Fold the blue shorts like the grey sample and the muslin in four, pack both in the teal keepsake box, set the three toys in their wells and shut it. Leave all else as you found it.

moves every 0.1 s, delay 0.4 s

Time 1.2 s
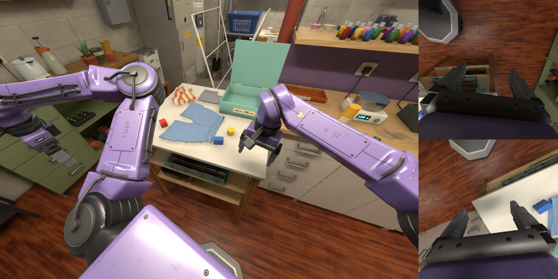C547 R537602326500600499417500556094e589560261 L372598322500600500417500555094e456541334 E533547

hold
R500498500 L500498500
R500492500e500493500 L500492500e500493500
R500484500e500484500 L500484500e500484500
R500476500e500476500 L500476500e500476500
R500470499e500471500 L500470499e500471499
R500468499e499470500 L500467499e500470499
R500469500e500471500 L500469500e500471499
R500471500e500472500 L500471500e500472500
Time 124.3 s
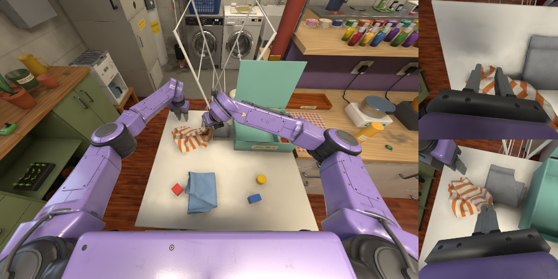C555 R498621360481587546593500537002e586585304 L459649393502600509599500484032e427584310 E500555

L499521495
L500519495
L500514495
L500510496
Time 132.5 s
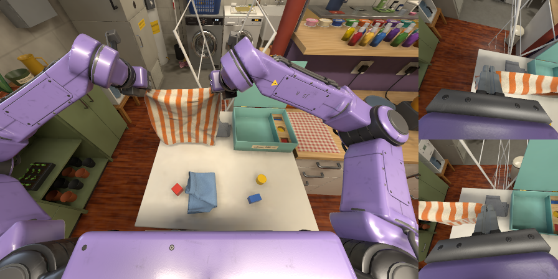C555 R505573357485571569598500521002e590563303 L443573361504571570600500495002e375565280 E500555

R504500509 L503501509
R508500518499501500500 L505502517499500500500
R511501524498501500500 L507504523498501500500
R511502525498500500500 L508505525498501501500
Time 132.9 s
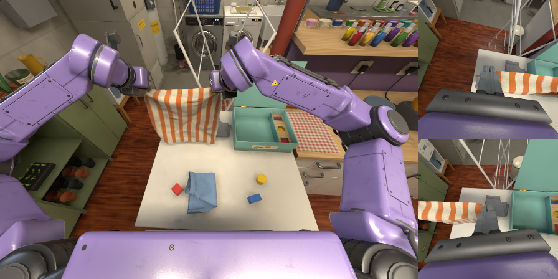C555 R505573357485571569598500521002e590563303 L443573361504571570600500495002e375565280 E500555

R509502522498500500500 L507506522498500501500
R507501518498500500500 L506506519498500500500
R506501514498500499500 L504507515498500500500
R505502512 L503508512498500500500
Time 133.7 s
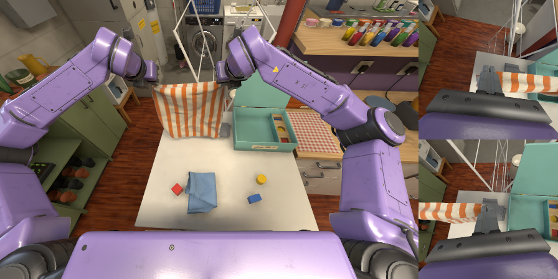C555 R510574369486574566598500520002e590564304 L446576373503574567600500495002e382564288 E500555

R500516504498500500500 L500515504e502510503
R500517502498500499500 L500516502498500500500e501510502
R500517498497500499500 L500516498498500500500
R500517494 L499517493497500500500
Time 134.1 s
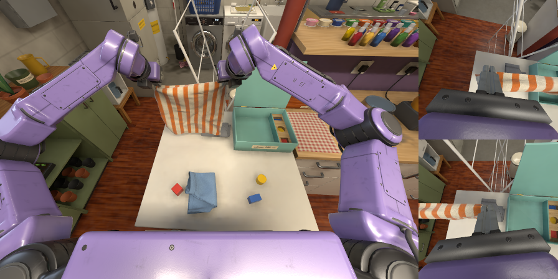C555 R511577372487575564598500520002e590566304 L447580376503575566600500495002e383566290 E500555

R499517488497500500500 L499517487497500500500
R499518483497500500500 L499518484497500500500
R499518481497500499500 L499518482497500500500
R499519481497500499500e505509498 L499518481497500500500
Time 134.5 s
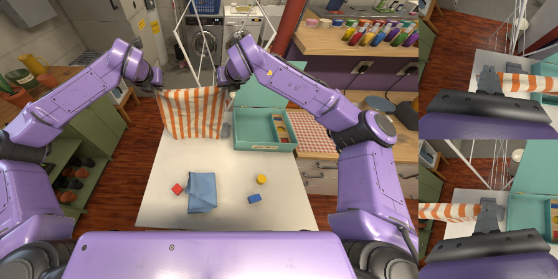C555 R511583372487577562598500520002e590568304 L447586376503577564600500495002e383569290 E500555

R499519480e505510498 L499519480
R499519479497500500500 L499520479497500500500
R499519478 L499519478
R499519477497500499500 L499519477497500501500
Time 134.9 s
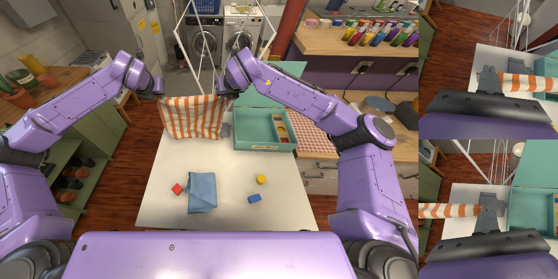C555 R511589367487579560598500520002e592571303 L447592371503579561600500495002e381571287 E500555

R499519477 L499519476
R499519477497500499500 L499519476497501500500
R498519477 L498518477497500500500
R498518478497500499500 L498518478497500500500
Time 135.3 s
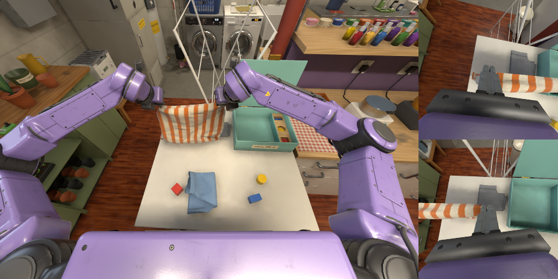C555 R510594361487580558598500521002e593572302 L446597365503580559600500495002e378572284 E500555

R499517479 L499518479497500500500
R499517479497501500500 L499517480
R499517480497500500500 L499517480498500500500
R499517480497500500500 L499517480497500500500
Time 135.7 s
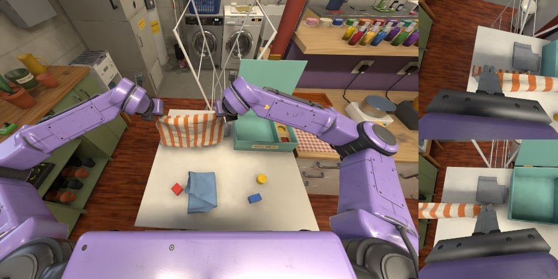C555 R510601352488582556598500521002e596575301 L446604356503582557600500495002e374574279 E500555

R499516481498500499500 L499516481
R499516481498500499500 L499516481497500500500
R499516481498500499500 L499516481497500501500
R499516481497500500500 L499516481
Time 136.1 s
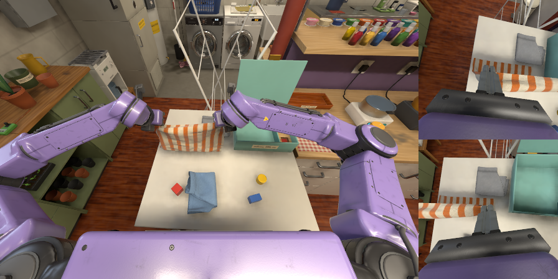C555 R509607345489584553598500520002e597577300 L445610349503584555600500495002e372575275 E500555

R499515482497500500500e500509498 L499515482497500500500
R499514483e500509498 L499513483
R499509488 L499509488498500500500
R500505494
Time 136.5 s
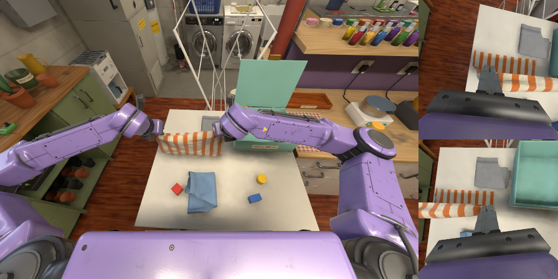C555 R509613339489585551598500521002e597579300 L445616342503586552600500495002e371576272 E500555

L500502498
hold
hold
hold
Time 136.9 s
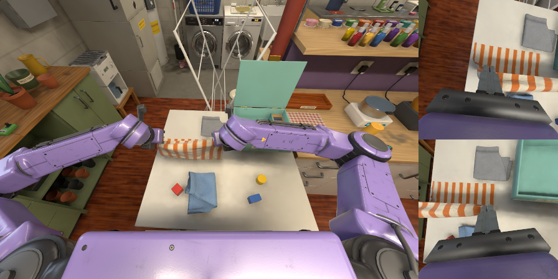C555 R508618333489586549598500521002e597582299 L444621337502587550600500495002e369577270 E500555

hold
hold
hold
hold
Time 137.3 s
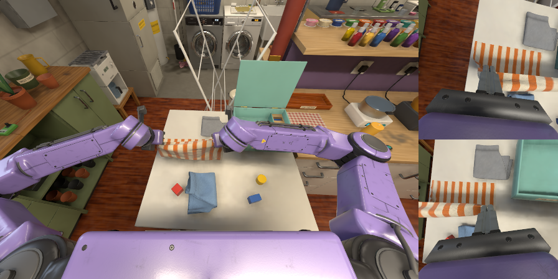C555 R509618333489586549598500521002e597582299 L445621337502587549600500495002e369577270 E500555

R498500498498501499500 L497498498498495500500
R496501496497501499500 L495497496496489499500
R495501494496500499500 L493496495494484499500e503500508
R494502494495500499500 L493497494493483499500e505500510
R495501495495500499500 L493497494493482499500e505500510
R495501495495500499500 L493496494493482499500e504498509
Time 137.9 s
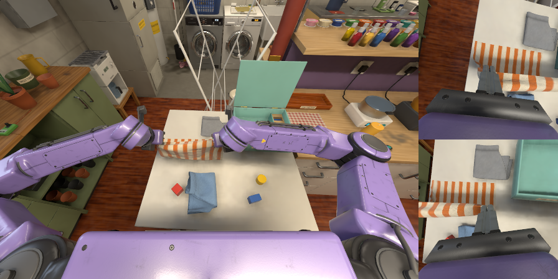C555 R508618333490587549598500520002e597582299 L444621337502587549600500496002e369577270 E500555

R495501494496500499500 L493496493493482498500e505499508
R494501494496500499500 L493496493493483498500
R494501494495500499500 L493496493493483498500
R495501495495500499500 L494496494493484499500
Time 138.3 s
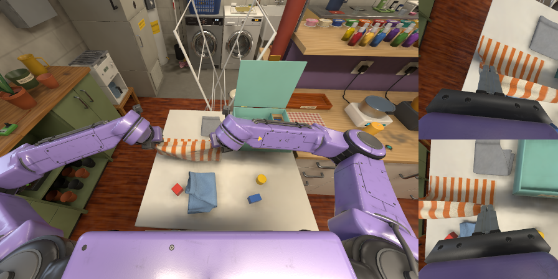C555 R507619331491589544598500520002e595581301 L442620335494591542599499515002e371576273 E500555

R496501496 L496497496495488500500
hold
hold
hold
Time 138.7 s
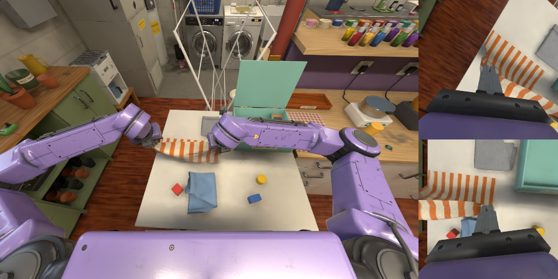C555 R504619329492592538598500520002e591581303 L439618332488594531593499538002e372575276 E500555

hold
hold
R499504495 L500505500500503500500
R498509490 L500510499500506500500
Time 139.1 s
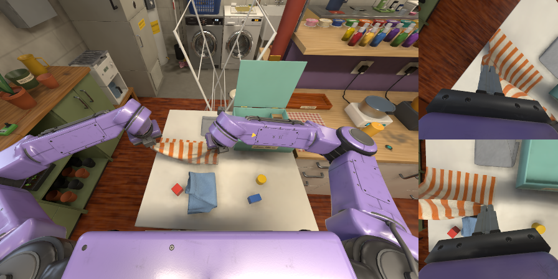C555 R504619328492593536598500520002e591581303 L439618331486595527589501545002e373575277 E500555

R498512487 L499513499500509500500
R498512488 L499514499500510499500
R498511491 L499513500500510499500
R499511495 L499512501500510500500
R500511500499499500500 L499511504500509500500
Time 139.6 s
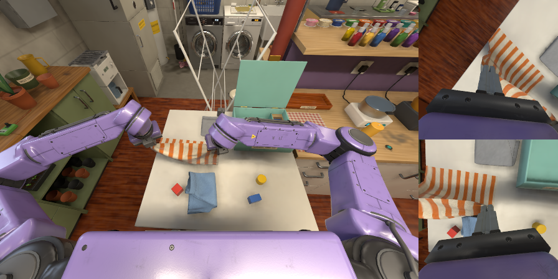C555 R503621326492593537598500520002e590582303 L438620331487595528591501541002e372576276 E500555

R500509505499498500500 L499509508499509500500
R500508511499497500500 L499508513498509499500
R500508515499497500500 L500508518497509499500
R500508519499497500500 L500508523497509499500
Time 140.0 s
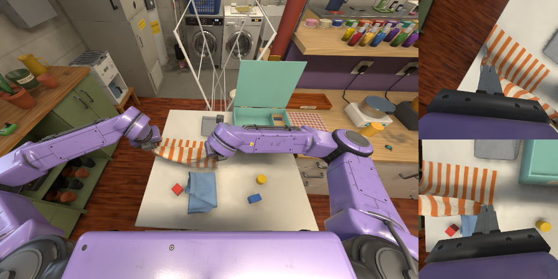C555 R503625324493593537598500520002e590584303 L438624331490595529595500532002e371577274 E500555

R500507521499496500500 L501508526497508499500
R500508522499496500500 L500508526497508500500
R500509521498496500500 L501508525497509500500
R500511519498497499500 L500510522498508500500
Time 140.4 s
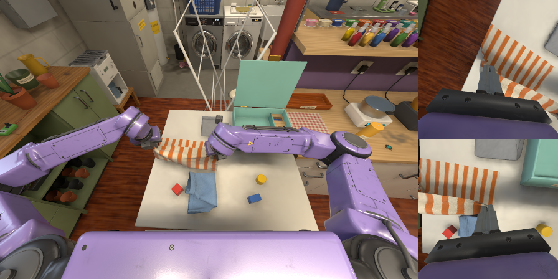C555 R503628327492593535597500523002e591585302 L438627335494596527598501521002e371578274 E500555

R500512518499497499500 L500512521498507499500
R500514517499497499500 L500514519497506499500
R501515516499497500500 L500516519497506500500
R501517516e498512498 L501518518497506500500
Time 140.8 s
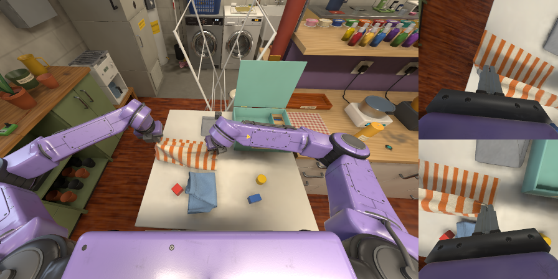C555 R503631334490594533596500528002e591587302 L438630344497597524599501511002e374579278 E500555

R501518516500497500500 L501520518497506500500
R500520516500497500500 L501521518497506500500
R500521516499497499500 L500522517497506500500
R500523515499497499500 L500523517497506500500
